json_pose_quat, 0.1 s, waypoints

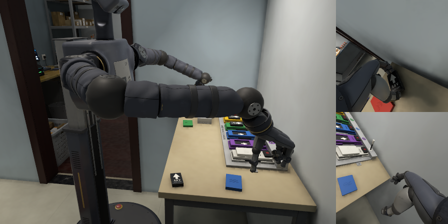R 671 -261 983, 0 -1 -100, 82 57 0, 79, tips 15 0 125, 24 93 126, 6 94 126, -10 40 66, -21 39 60. L 291 665 839, 0 0 -100, 92 -39 0, 58, tips 15 -9 124, 24 -82 125, 7 -82 125, -10 -40 62, -21 -39 56. Base. Camera 561 -880 1346, -26 90 -34, 96 27 -1
{"right": {"position": [0.671, -0.261, 0.983], "rotation": [0.002, 0.462, 0.887, -0.003], "gripper": 0.079, "thumb": [0.015, 0.000, 0.125], "index": [0.024, 0.093, 0.126], "middle": [0.006, 0.094, 0.126], "ring": [-0.010, 0.040, 0.066], "little": [-0.021, 0.039, 0.060]}, "left": {"position": [0.291, 0.665, 0.839], "rotation": [0.002, -0.833, -0.553, 0.000], "gripper": 0.058, "thumb": [0.015, -0.009, 0.124], "index": [0.024, -0.082, 0.125], "middle": [0.007, -0.082, 0.125], "ring": [-0.010, -0.040, 0.062], "little": [-0.021, -0.039, 0.056]}, "base": [0.000, 0.000, 0.000]}

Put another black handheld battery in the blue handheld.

{"right": {"position": [0.671, -0.262, 0.982], "gripper": 0.080}, "left": {"position": [0.291, 0.664, 0.877], "rotation": [-0.001, -0.832, -0.555, 0.001], "gripper": 0.043, "thumb": [0.017, -0.045, 0.117], "index": [0.022, -0.063, 0.122], "middle": [0.006, -0.063, 0.120], "ring": [-0.010, -0.040, 0.059], "little": [-0.021, -0.041, 0.054]}}
